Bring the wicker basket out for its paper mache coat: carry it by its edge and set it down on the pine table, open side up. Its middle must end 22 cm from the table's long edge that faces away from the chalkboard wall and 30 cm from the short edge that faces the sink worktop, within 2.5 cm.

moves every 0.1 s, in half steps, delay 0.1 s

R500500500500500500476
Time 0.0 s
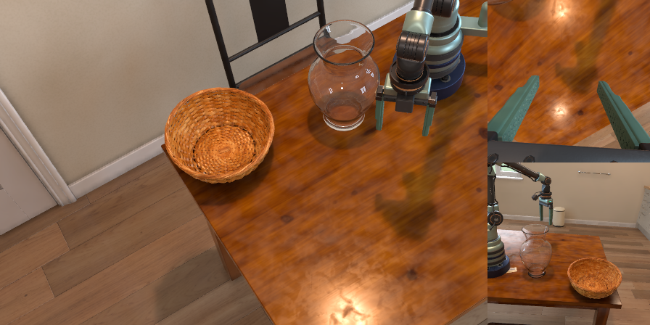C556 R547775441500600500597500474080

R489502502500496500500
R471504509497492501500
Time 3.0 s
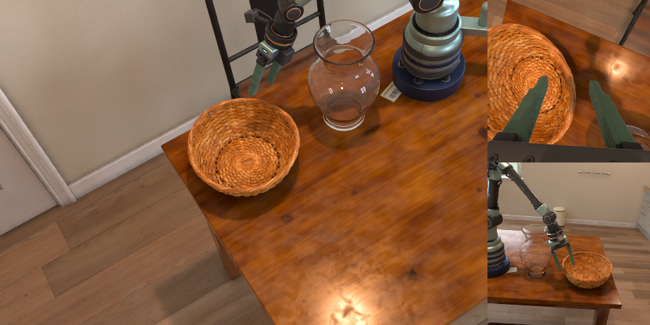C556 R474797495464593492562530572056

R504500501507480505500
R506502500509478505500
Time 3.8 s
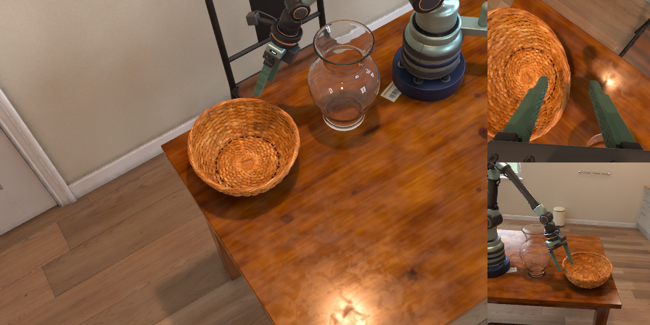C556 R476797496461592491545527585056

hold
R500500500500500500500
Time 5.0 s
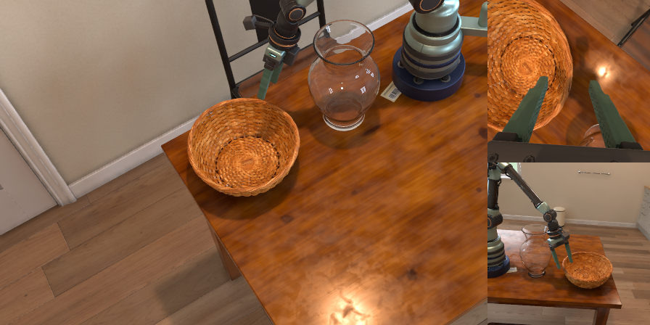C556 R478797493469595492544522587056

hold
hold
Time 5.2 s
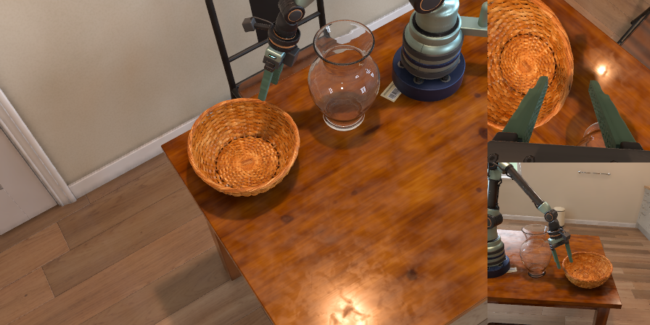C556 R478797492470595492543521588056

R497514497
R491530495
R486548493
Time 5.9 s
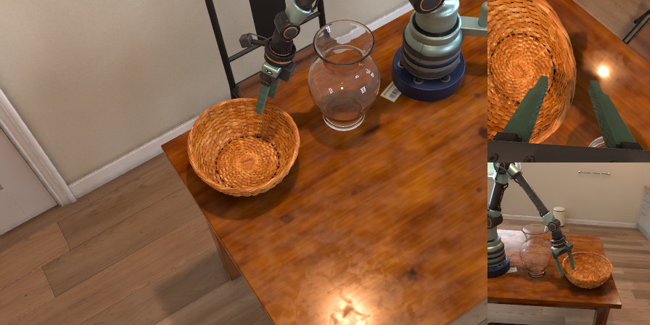C556 R475808491471595492543521588056

R491528497
R494516498
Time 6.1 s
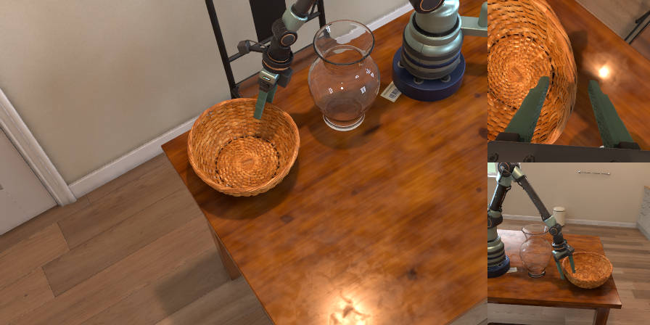C556 R474813490471595492543521588044

hold
hold
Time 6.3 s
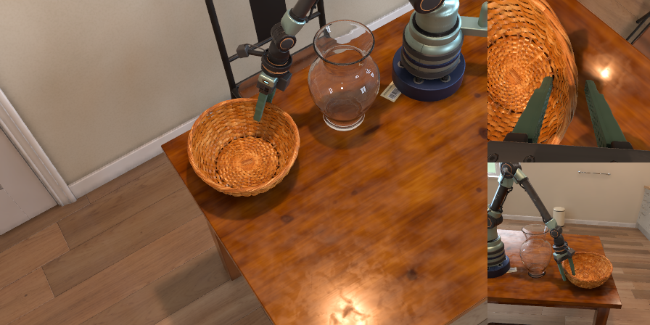C556 R473815490471595492543521588044

R502500501500500500460
R500500500500500500460
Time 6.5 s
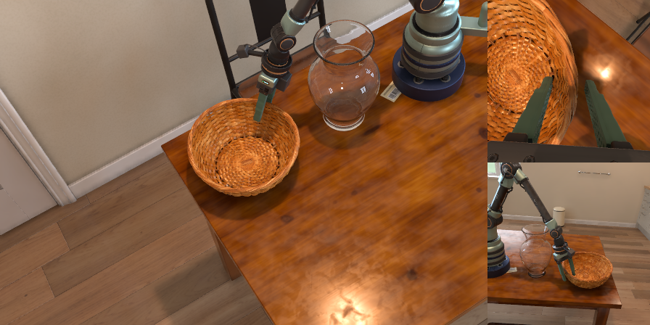C556 R473815490471595492543521588044

R500500500500500500486
hold
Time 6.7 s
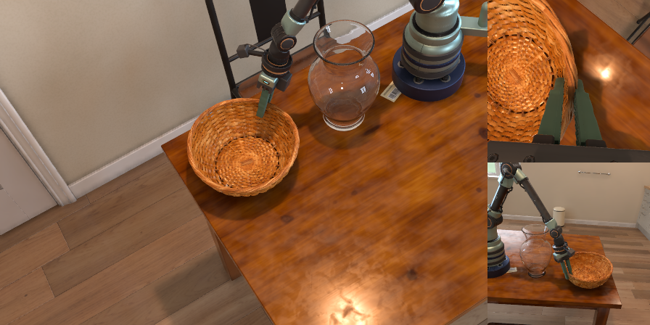C556 R473814490470595492543521588011

hold
hold
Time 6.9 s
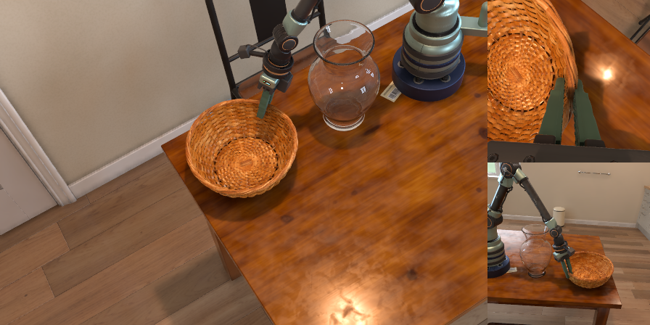C556 R473814489469595491543522588010

hold
hold
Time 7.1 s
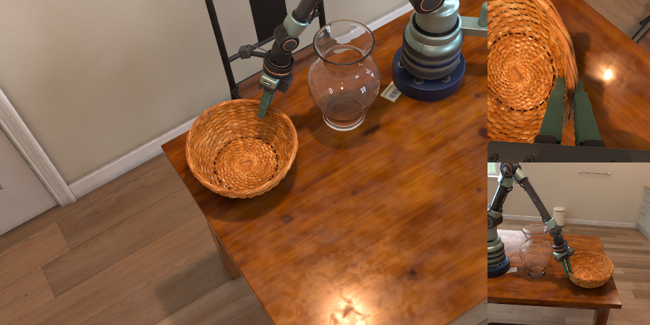C556 R473814488469594491543523587010

R498490516
R498474516
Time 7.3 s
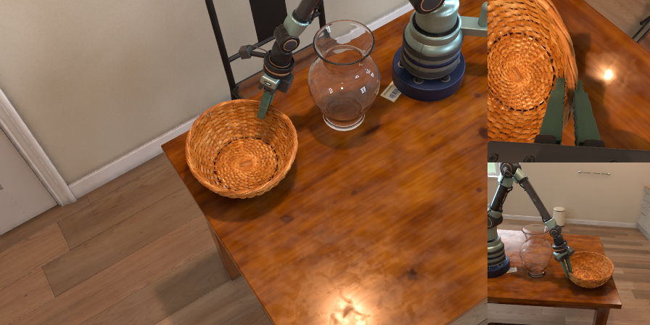C556 R473814488468594491543523587010

R498456516
R498442506503498499500
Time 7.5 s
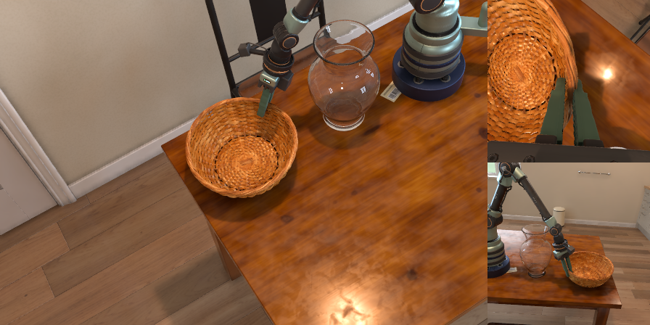C556 R473810489470595491543521587008

R500442487500494500500
R503452467500492500500
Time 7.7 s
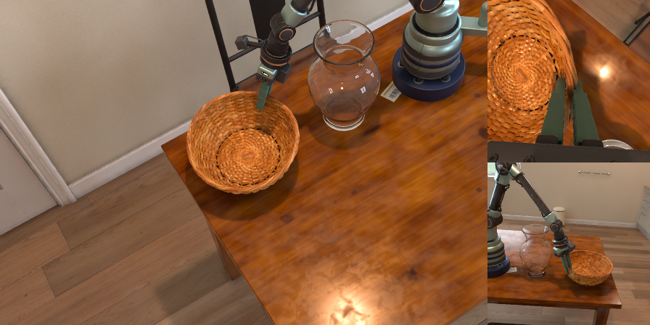C556 R473806490471595492543520588008

R505470462500492500500
R506488466499492502500
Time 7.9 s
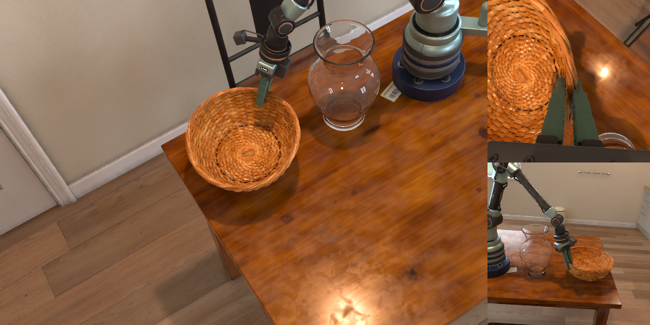C556 R473801488471595491540520589008

R504498478
hold
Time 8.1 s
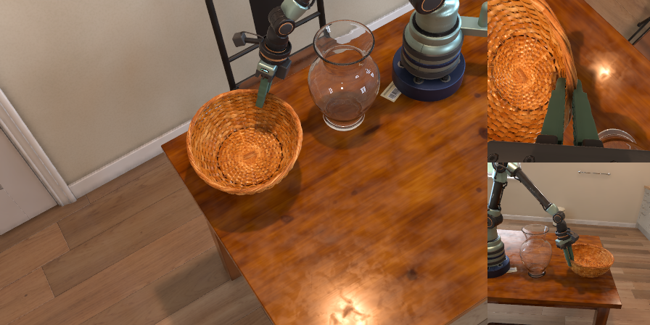C556 R474799484471595490537520591008

hold
hold
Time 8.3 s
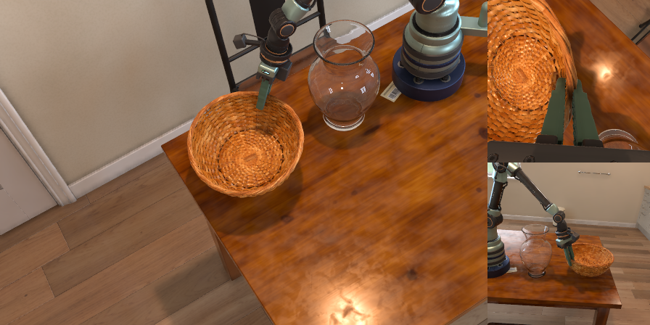C556 R474799483471595490537520591008

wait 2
R500498494
hold
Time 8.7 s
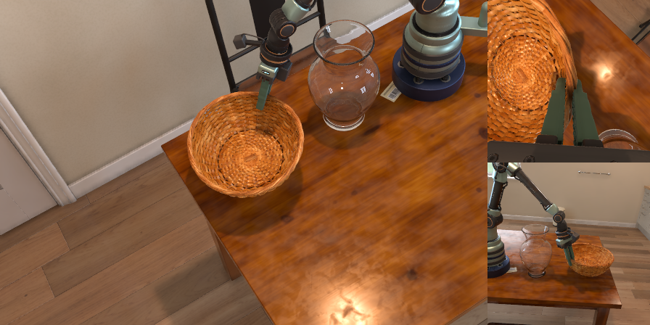C556 R474799483471595490537520591008

hold
R501500496
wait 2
R507500481498496499500
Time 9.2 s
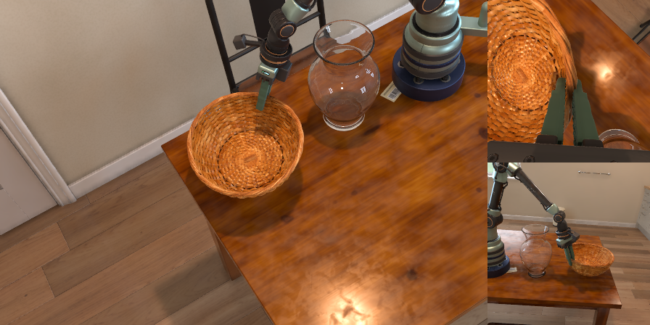C556 R474799483471595490537521591008

R511498464498492499500
R518498443497484501500
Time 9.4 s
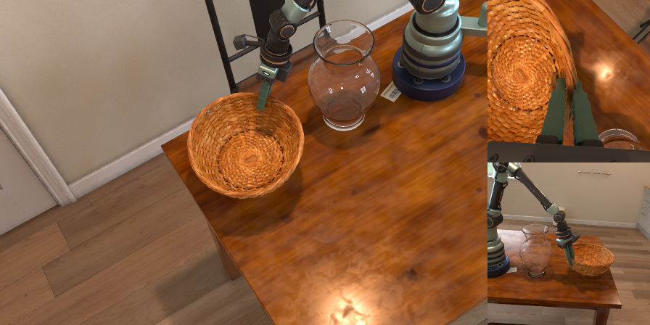C556 R474799482472595490536520591008

R529498425497480501500
R541500410498476499500
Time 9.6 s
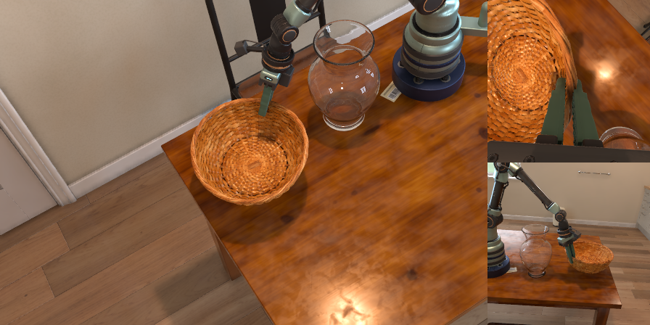C556 R475799477472595488532521593008

R550500401498474499500
R561498401497472501500
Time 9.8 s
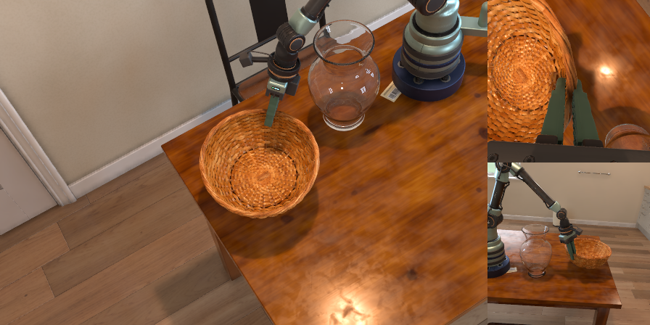C556 R479799468473595486524521595008

R571498404497470501500
R582498413498470499500
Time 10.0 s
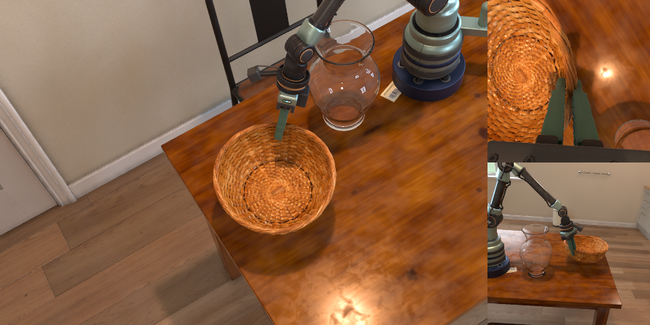C556 R484799459474595483514521597008

R590498422498472499500
R595498430498472499500
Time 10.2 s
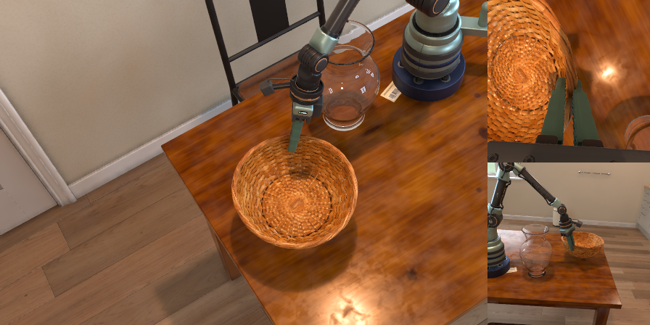C556 R494799448477595480501521598008

R601500438498472499500
R606506449498472499500
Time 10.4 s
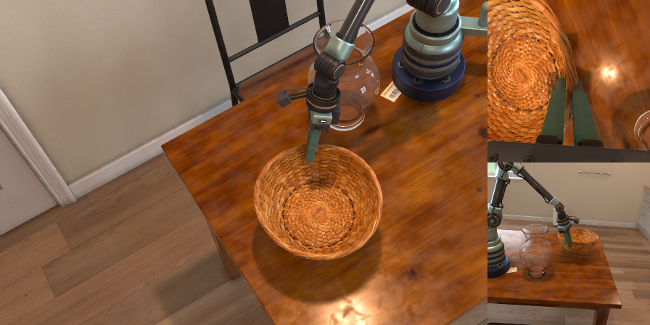C556 R501799443478595478493521598008

R602514458498474499500
R585530469500478500500
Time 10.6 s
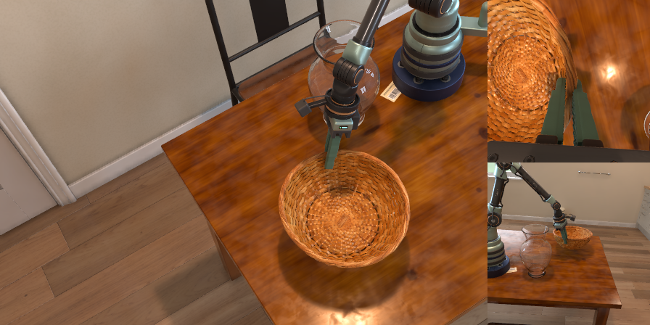C556 R511799438480595476483521596008

R566542477500484500500
R541542485500490500500
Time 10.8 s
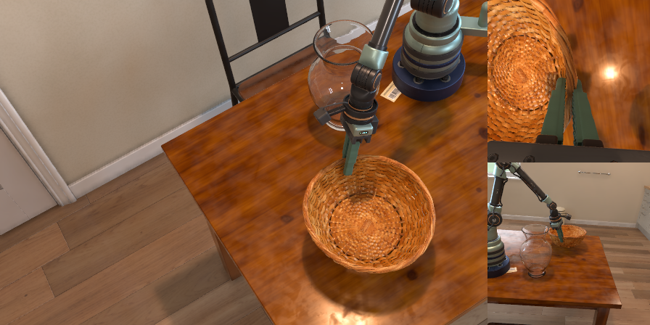C556 R521803434483595474474521594008

R522536491
R515530495498498499500
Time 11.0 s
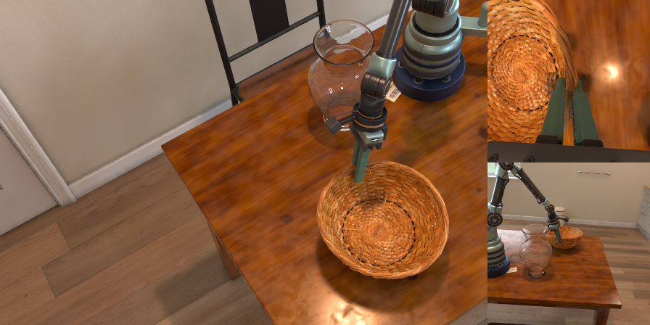C556 R524808433484595474471521593008

R510526497
R504526501
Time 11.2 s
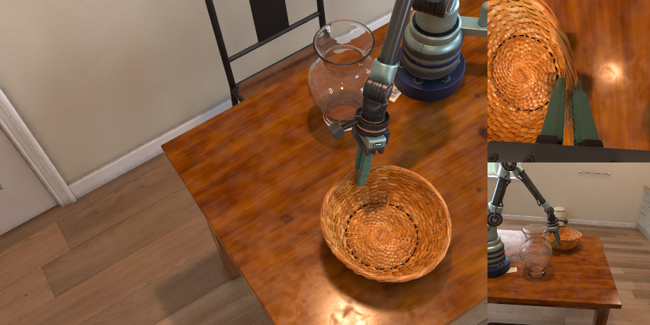C556 R526811432484595472471522593008

R494526506
R488518510
